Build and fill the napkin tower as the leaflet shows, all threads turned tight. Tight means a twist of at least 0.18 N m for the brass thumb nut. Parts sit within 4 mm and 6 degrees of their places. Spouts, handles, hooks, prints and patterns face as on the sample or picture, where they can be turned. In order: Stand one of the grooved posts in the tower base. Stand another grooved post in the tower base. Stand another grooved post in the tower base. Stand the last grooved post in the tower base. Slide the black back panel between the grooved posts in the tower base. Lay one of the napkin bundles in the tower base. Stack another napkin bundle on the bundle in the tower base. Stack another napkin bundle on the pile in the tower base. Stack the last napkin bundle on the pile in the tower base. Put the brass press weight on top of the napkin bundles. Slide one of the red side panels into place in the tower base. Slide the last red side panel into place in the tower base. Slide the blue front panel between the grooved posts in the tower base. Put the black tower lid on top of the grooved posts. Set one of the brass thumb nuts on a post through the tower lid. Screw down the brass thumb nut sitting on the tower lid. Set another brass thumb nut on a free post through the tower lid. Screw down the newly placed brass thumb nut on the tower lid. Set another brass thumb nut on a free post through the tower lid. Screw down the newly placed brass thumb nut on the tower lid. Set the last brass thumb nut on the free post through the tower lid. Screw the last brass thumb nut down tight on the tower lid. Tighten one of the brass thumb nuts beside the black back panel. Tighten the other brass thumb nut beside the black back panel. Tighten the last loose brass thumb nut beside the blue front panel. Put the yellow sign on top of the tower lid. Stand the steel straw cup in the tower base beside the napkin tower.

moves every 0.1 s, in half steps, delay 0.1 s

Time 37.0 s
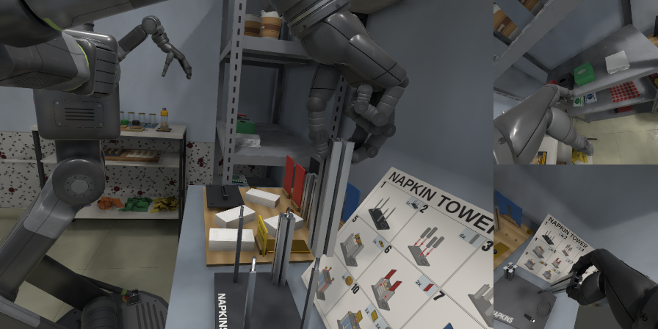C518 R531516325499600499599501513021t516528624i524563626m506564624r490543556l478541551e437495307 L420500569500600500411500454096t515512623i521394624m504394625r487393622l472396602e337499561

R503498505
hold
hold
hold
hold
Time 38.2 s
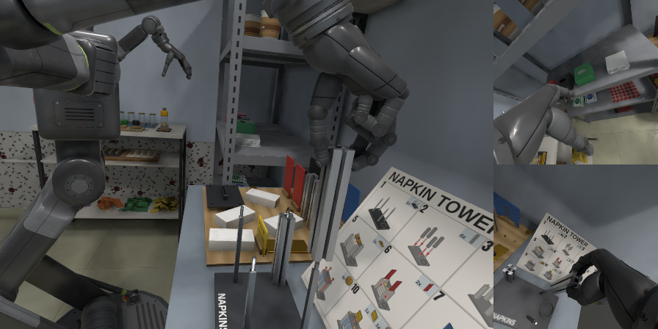C518 R532520325498600502600502510021t516528624i524563626m506564624r490543556l478541551e436495307 L420500569500600500411500453096t515512623i521394624m504394625r487393622l472396602e337499561

R501522502
R501524502
R501528502
R502540504
R502552504
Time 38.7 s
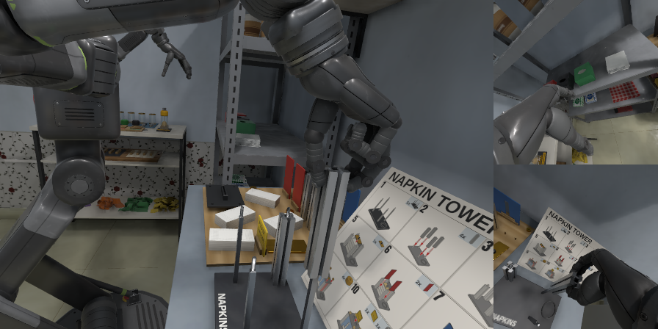C518 R532526325498600502600502510021t516528624i524563626m506564624r490543556l478541551e435495307 L420500569500600500411500453096t515512623i521394624m504394625r487393622l472396602e337499561

R502562504
R501566502e490508498
R501568502
R501566502
R501566502
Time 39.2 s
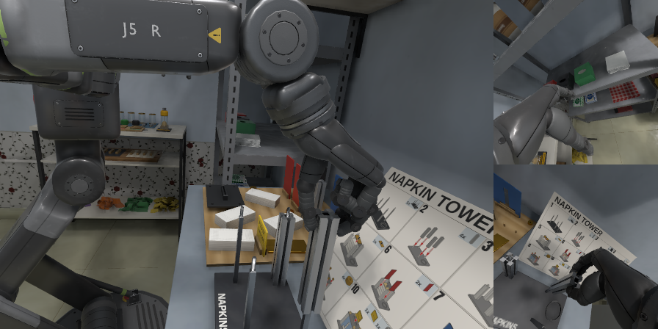C518 R532544325498600503600502510021t516528624i524563626m506564624r490543556l478541551e433496307 L420500569500600500411500454096t515512623i521394624m504394625r487393622l472396602e337499561

R501566502
R501558502
R501546502
R501532502
R501520502
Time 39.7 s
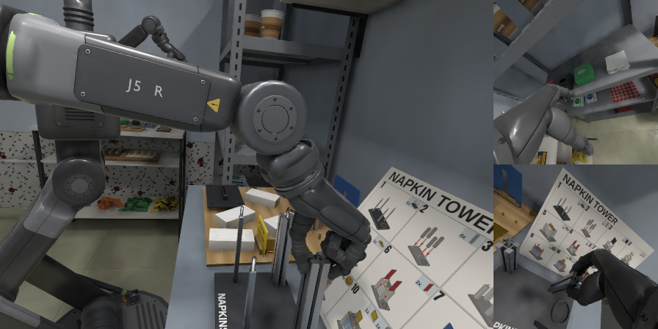C518 R532559325498600503599502510021t516528624i524563626m506564624r490543556l478541551e434496307 L420500569500600500411500454096t515512623i521394624m504394625r487393622l472396602e337499561

hold
hold
Rt501514496i499491498m499495499
hold
hold
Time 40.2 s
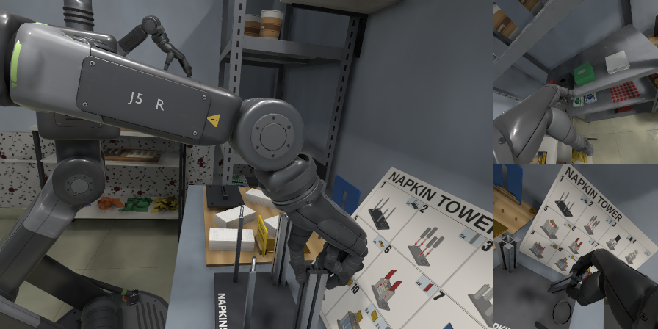C518 R532561325498600503600502510021t515528624i524563626m506565625r490543556l478541551e434496307 L420500569500600500411500454096t515512623i521394624m504394625r487393622l472396602e337499561

hold
Rt501511497i499493498m500496498
Rt500504499i500498499m500499499
R502496504t500499500i500501500m500501500
R501492502t500499500i500501500m500501500
R501476502t500498500i500502500m500502500
R501460506t500501500i499500500m500501500
R506450521t500497500i500503500m500503500e500504500
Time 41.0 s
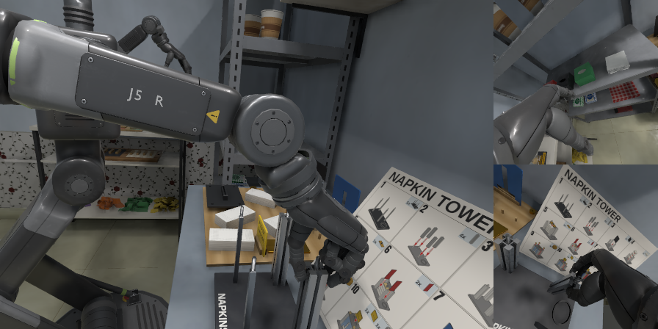C518 R532559325498600503600502510025t515526624i524565626m506566625r490543556l478541551e434496307 L420500569500600500411500454096t515512623i521394624m504394625r487393622l472396602e337499561

R513454540t500493500i500509500m500507500r500499502l500499503
R521472570498498501500t500495500i500508499m500506500r500498506
R530488597t500497500r500498504l501498504
R534498608500498500500m501501500r500497504l501499504
R533500611499496498500r500498504l500500503
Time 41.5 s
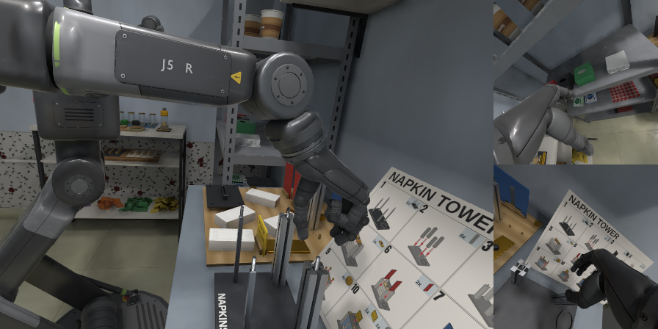C518 R536550339498600502599502511037t515521624i524573625m506573625r490541560l478540554e440496308 L420500569500600500411500453096t515512623i521394624m504394625r487393622l472396602e337499561

R533500611l500500503
R532498614
R533498611500498500500r500501502
R533500611499496498500l501500501
R534500608499496498500
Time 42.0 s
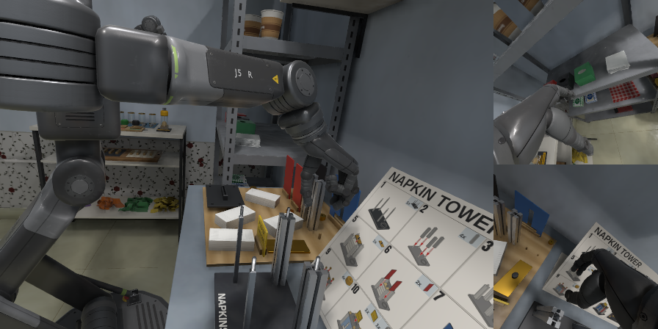C518 R545550370498600501599501513038t515520624i524574625m507573625r490540565l478539559e463500316 L420500569500600500411500453096t515512623i521394624m504394625r487393622l472396602e337499561

R533498611
R533498611500498500500
R532500609499496498500e577512565
R533500611e577504574
R532498609499496498500e569508575
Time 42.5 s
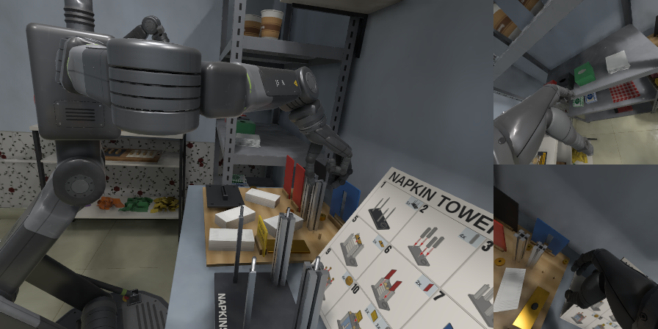C518 R553551398499600501599501516038t515520624i524574625m507573625r490540566l479539559e483504332 L420500570500600500411500453096t515512623i521394624m504394625r487393622l472396602e337499561

R532498605e565508582
R527502596
R517516561499498498500
R508524530
R502520504i500499500
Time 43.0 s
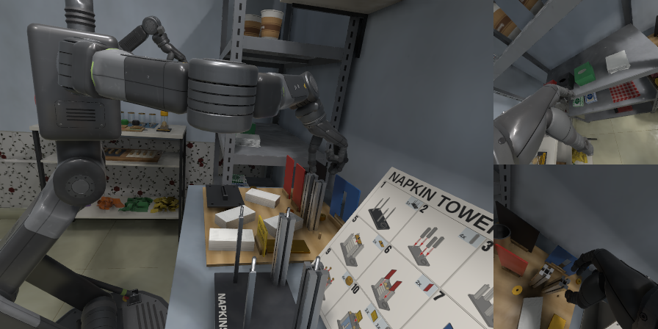C518 R559553421500600499598500518038t515520624i524574625m507573625r490540566l479539559e495506348 L421500570500600500411500453096t515512623i521394624m504394625r487393622l472396602e337499561

R499508498
hold
hold
hold
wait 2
R500498496
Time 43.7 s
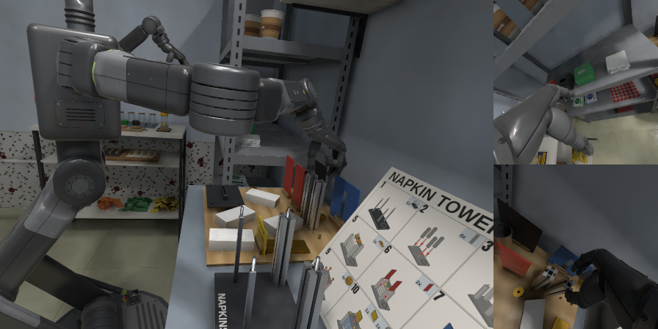C518 R559554421500600500598500518038t515520624i524573625m507573625r490540566l479539559e495507348 L420500570500600500411500453096t515512623i521394624m504394625r487393622l472396602e337499561

hold
hold
hold
R498512496
R496524496
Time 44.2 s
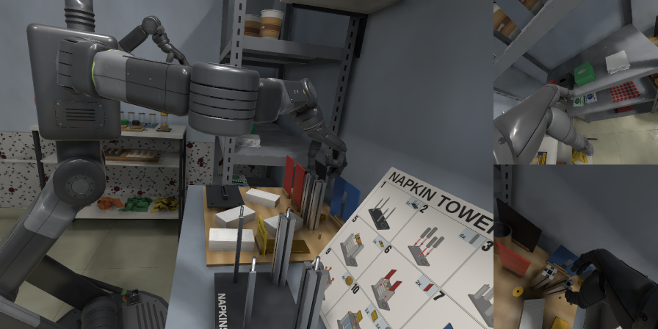C518 R559554420500600500598500518038t515520624i524573625m507573625r490540566l479539559e494507347 L420500570500600500411500453096t515512623i521394624m504394625r487393622l472396602e337499561

R497532495
R498534496t500503500i500498500m500498500
R499530498t500505500i500496500m500495500
R500520500t500505500i500496500
R500510500t500505500i500496500m500495500
